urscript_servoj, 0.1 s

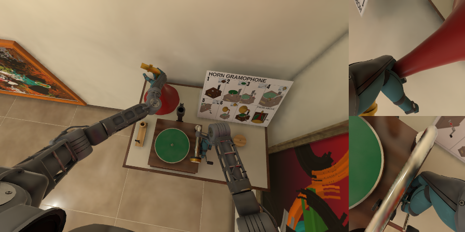R joints 20 5 -41 67 23 -88 23, 384 -61 76, -72 -12 -68, 66 16 -73, 10, tips 14 33 124, 23 58 125, 7 59 125, -10 43 56. L joints 21 26 -45 67 -70 -47 32, 657 346 218, 56 82 -11, -83 56 -4, 23, tips 14 2 124, 19 -35 72, 6 -36 69, -9 -34 63. Torso joints 721. Base. Head 24 69. Camera 211 23 939, 33 15 -93, 41 -91 0
servoj([0.3524, 0.0884, -0.7128, 1.1626, 0.4041, -1.5345, 0.3941]) # right
rq_move(227) # right
set_thumb([0.014, 0.033, 0.124]) # right
set_index([0.023, 0.058, 0.125]) # right
set_middle([0.007, 0.059, 0.125]) # right
set_ring([-0.010, 0.043, 0.056]) # right
servoj([0.3641, 0.4587, -0.7847, 1.1731, -1.2201, -0.8163, 0.5565]) # left
rq_move(194) # left
set_thumb([0.014, 0.002, 0.124]) # left
set_index([0.019, -0.035, 0.072]) # left
set_middle([0.006, -0.036, 0.069]) # left
set_ring([-0.009, -0.034, 0.063]) # left
set_torso([0.721])
set_base([0.000, 0.000, 0.0000])
set_head([0.4206, 1.1985])

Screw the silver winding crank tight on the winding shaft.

servoj([0.3663, 0.0827, -0.7099, 1.1367, 0.4158, -1.5460, 0.3769]) # right
rq_move(255) # right
set_thumb([0.017, 0.054, 0.116]) # right
set_index([0.022, 0.049, 0.122]) # right
set_middle([0.005, 0.049, 0.121]) # right
servoj([0.3654, 0.4563, -0.7845, 1.1704, -1.2182, -0.8176, 0.5508]) # left
rq_move(189) # left
set_index([0.020, -0.037, 0.068]) # left
set_middle([0.006, -0.039, 0.063]) # left
set_ring([-0.010, -0.038, 0.060]) # left
set_base([0.000, 0.000, -0.0002])
